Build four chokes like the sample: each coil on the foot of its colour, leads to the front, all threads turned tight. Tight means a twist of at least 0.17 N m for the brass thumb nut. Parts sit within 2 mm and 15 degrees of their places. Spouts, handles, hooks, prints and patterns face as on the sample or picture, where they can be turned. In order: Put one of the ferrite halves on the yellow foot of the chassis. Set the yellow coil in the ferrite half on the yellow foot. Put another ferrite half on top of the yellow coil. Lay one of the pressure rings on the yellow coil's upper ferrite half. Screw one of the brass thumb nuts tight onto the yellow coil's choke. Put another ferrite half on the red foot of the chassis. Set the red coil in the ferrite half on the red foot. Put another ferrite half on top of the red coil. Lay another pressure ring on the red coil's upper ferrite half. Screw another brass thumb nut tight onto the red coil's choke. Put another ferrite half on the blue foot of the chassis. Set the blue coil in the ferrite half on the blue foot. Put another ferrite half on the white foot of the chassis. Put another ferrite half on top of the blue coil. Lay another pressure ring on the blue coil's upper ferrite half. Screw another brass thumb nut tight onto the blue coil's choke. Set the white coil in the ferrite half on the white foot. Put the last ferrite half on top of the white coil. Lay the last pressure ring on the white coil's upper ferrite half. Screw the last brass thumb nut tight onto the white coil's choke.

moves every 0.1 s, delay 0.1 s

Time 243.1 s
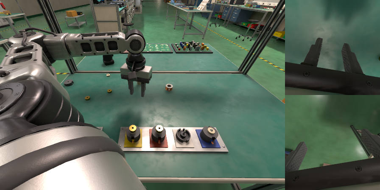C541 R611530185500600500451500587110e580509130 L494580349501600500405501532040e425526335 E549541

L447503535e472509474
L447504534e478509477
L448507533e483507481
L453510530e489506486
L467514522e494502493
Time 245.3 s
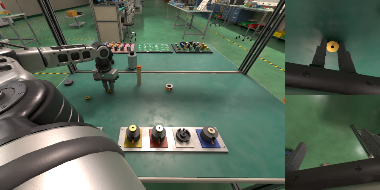C541 R611530185500600500451500587110e580509130 L459596373500600500405500532023e409531321 E549541

L504483497500499500500
L518479488500497500500
L534479478500494500500
L545483472500492500500
L549489468499491500500
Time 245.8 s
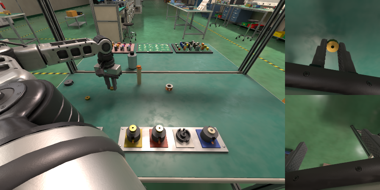C541 R611530185500600500451500587110e580509130 L466587368500600501404500527023e410530322 E549541

L550492467499490500500
L551492467500488500500
L552492467500487500500
L551493467500487499500
Re500500500 L551493467499486499500e542488526
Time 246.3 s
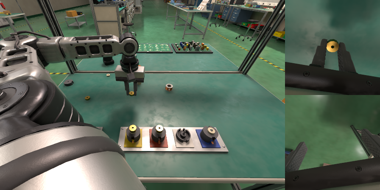C541 R611530185500600500451500587110e580509130 L493582350499600501400499508023e423527334 E549541

L551493467499486499500e548485524
L551491467500486500500
L551493466500486500500
L551493467500486499500
L551492467500487499500
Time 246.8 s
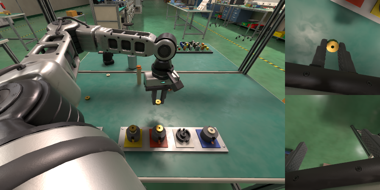C541 R611530185500600500451500587110e580509130 L521578332499600500402499482023e450520346 E549541

L551492467500488499500e561487501
L552492467500488500500e563487495
L551494467500489500500e560489490
L549497468500491499500
L540504474500493499500
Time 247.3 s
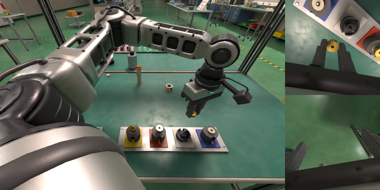C541 R610530185500600500451500587110e580509130 L548575314499600500408499461023e484514345 E549541

L528511482499496499500
L514513492500498499500
L504510498
L500505500500500500500
hold
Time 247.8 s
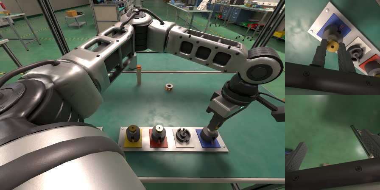C541 R611530185500600500451500587110e580509130 L561579305500600500411500454023e498516341 E549541

hold
hold
L500501500
L500503500
L500504500
L500504500
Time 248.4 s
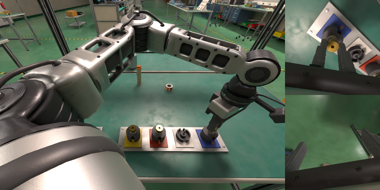C541 R611529185500600500451500587110e580509130 L561580305500600500411500454023e498517341 E549541

L500504500
L500504500
hold
hold
L500501500500523500500
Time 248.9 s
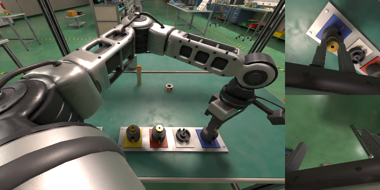C541 R611530185500600500451500587110e580509130 L561581305500600500411500454023e499518341 E549541

L500501500500546500500e500501500
L500501500500556500500
L500501500500557500500
L500501500500557500500
L500501500500556500500e501503500
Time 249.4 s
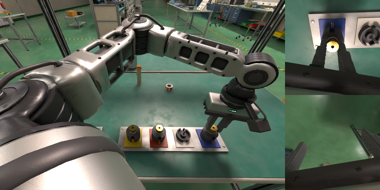C541 R611529186500600500451500587110e580509130 L561581305500600500407500537023e499519341 E549541

L500501500500556500500
L500501500500556500500e500501500
L500501500500557500500
L500501500500557500500
L500501500500556500500e500501500
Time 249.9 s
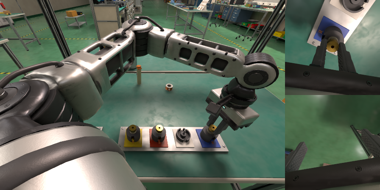C541 R611529186500600500451500587110e580509130 L561581305500600500485500599023e499520341 E549541

L500501500500556500500
L499501500500556500500
L499501500500556500500
L499501500500556501500e499501501
L499501500500557501500
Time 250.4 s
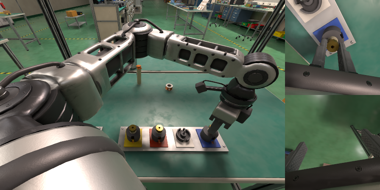C541 R611529185500600500451500587110e580508130 L561581305500600500578500563023e499522341 E549541

L499501500500557500500
L499501501500556500500e500503500
L499501501500556501500
L500501501500556500500e500501500
L500501501500556500500
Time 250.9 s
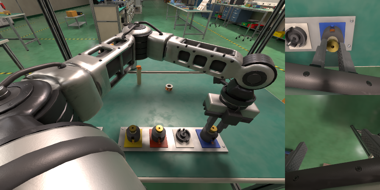C541 R611530186500600500451500587110e580509130 L561582305500600500593500464023e498523341 E549541

L500501501500556500500
L500501501500556500500e500501500
L500501501501557500500
L500502501500557500500
L500502501500552500500e500500500
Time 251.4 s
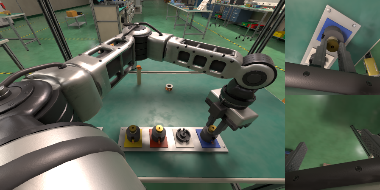C541 R611530186500600500451500587110e580509130 L561582305500600500526500403023e498524341 E549541

L500501501500533500500
hold
hold
hold
L500502500500500500510
L500502500500500500509
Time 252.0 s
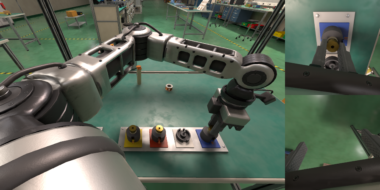C541 R611530185500600500451500587110e580509130 L561582305500600500476500403023e498524341 E549541

hold
hold
L500499500500487500500
L500499500500466500500
L500499500500450500500
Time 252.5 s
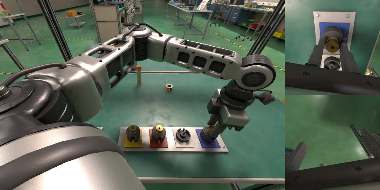C541 R611530185500600500451500587110e580509130 L561582305500600500483500401032e498524341 E549541

L501499501501445500500e500498500
L501499500501445500500
L500499500500445500500e501496499
L500500500500445500500
L500500500500445500500
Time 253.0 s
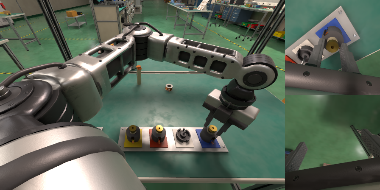C541 R611530186500600500451500587110e580509130 L561582305500600500572500430032e499523341 E549541

L500500500500445500500e500498500
L500500500500444500500
L500500500500444500500
L500500500500445500500e500498500
L500500500500445500500
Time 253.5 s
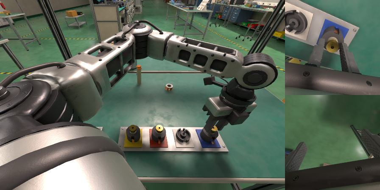C541 R611529185500600500451500587110e580509130 L561582305500600500597500526032e499522341 E549541

L500500500500445500500e499495500
L500500500500445500500
L500500500500445500500
L500500500500445500500
L500500500500444500500e499495500
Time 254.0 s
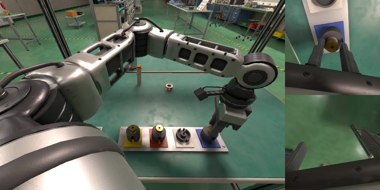C541 R611529186500600500451500587110e580509130 L561581305500600500529500596032e498521341 E549541

L500500500500444500500
L500500500500445500500
L500500500500445500500
L500500500500445500500e500498500
L500500499500445500500
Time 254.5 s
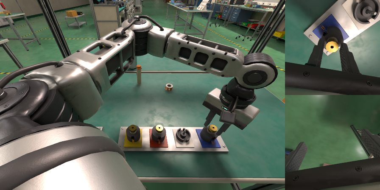C541 R611529185500600500451500587110e580508130 L561581305500600500433500574032e498519341 E549541

L500500500500445500500e501496499
L500500500500445500500
L500500500500445500500
L500500500500444500500e500494499
L500500500500444500500
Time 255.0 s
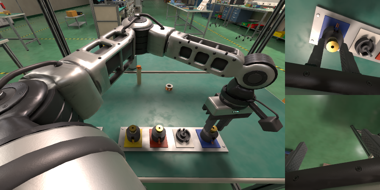C541 R611530186500600500451500587110e580509130 L561582305500600500402500481032e499518341 E549541

L500499500500457500500
L500500500500479500500
L500500500
hold
L500500500500500500482
